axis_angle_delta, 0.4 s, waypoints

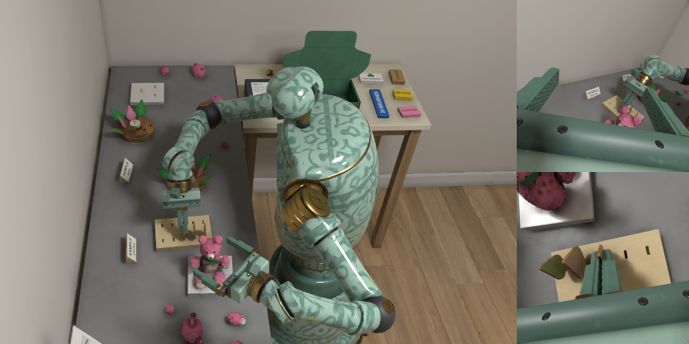R 444 145 56, -12 54 -84, 98 20 -1, 2. L 329 424 291, 80 -59 -8, -59 -81 5, 110. Base. Camera 276 1243 1363, -3 -72 -69, -100 -3 7

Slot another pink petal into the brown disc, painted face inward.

right position: 0.5 -1.6 4.9; rotation: -0.14 0.24 -0.96 2.7; gripper: 0.0
left position: 0.0 0.0 0.0
base: 0.0 0.0 0.0
